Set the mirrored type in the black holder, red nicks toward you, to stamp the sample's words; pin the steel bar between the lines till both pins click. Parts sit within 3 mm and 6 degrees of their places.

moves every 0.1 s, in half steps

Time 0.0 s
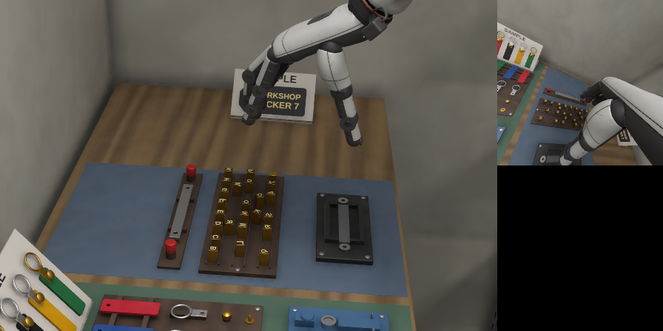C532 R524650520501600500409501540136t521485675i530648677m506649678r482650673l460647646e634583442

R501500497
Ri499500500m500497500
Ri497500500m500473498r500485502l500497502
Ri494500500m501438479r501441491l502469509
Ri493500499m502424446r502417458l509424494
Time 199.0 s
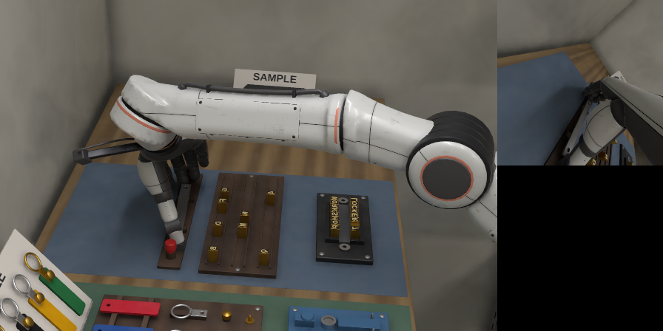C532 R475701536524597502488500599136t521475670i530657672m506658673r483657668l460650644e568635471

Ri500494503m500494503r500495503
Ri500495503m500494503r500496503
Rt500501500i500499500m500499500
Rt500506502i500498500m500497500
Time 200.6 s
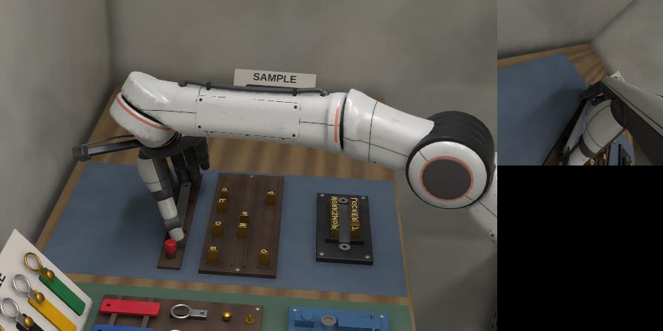C532 R475699536524597502488501599136t522479672i530647677m505656675r483647672l461642648e568635471

R501486497
R502490499
hold
hold
hold
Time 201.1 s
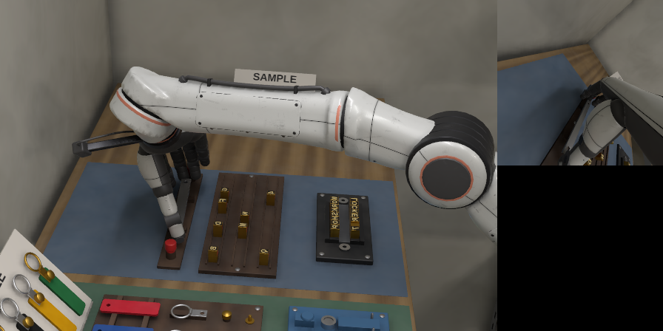C532 R475698536524597502488501599136t522479672i530647677m505656675r483647672l461643648e568635471

R503488496
R503476496
R507462496501500502500
R518458495
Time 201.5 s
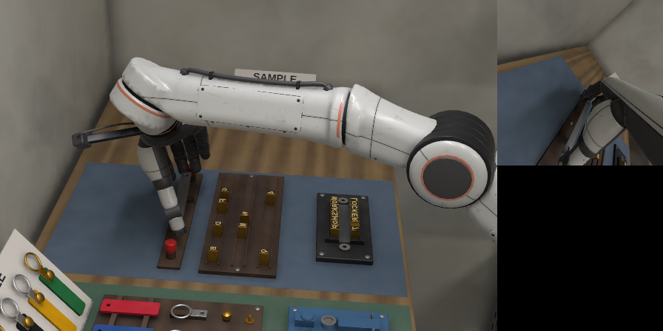C532 R475693536523597502488500599136t522479672i530647677m505656675r483647672l461643648e569634470

R541466495499500503500
R563480494500500504500
R578488492499502507500t499503501m501492502
R582494491499502507500
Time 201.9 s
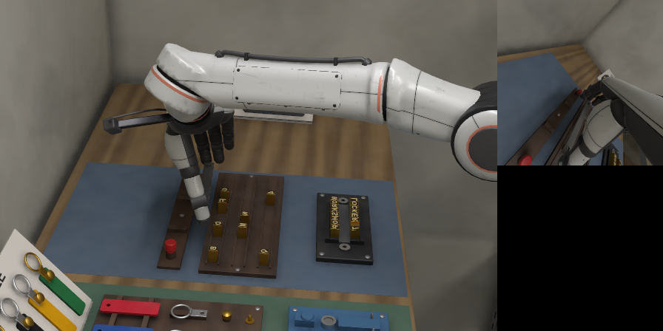C532 R487688535520598502489500599136t522479672i530647677m505656675r483647672l461643648e583621467

R582500491499502507500
R579500490500502504500
R580498492500502504500
R583498492500502504500
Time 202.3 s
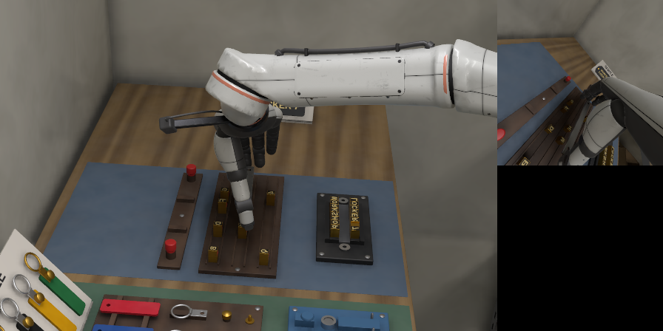C532 R505689534514599502490499599136t522479672i530647677m506656676r483647672l461643648e601610462

R582498491498502505500
R582498491498502505500
R581498493500502504500
R580498492500502504500
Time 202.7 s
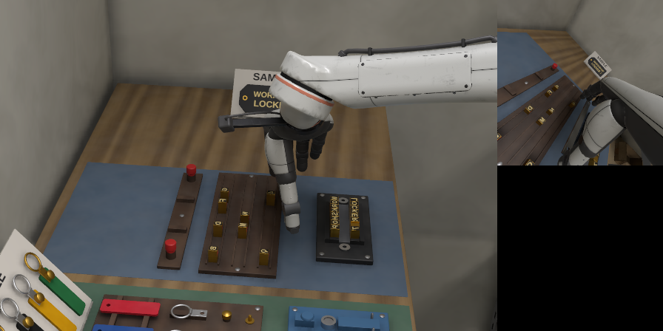C532 R523689532509600502490499600136t522479672i530647677m506655676r483647672l461643648e619605456

R580498492500502504500
R577498491500502504500
R567504492500502504500
R553512493500502504500
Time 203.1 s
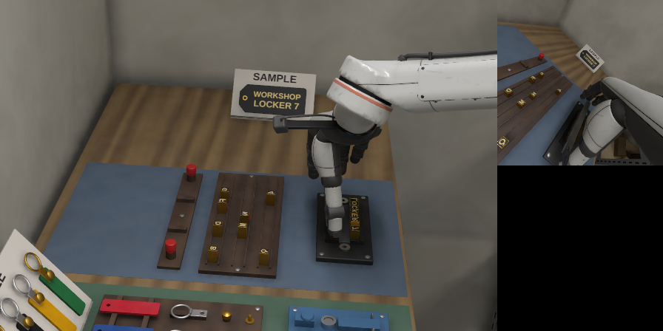C532 R539689530504600502492499600136t522479672i530647677m506655676r483647672l461643648e635603449

R532518496
R514522497
hold
R501504497
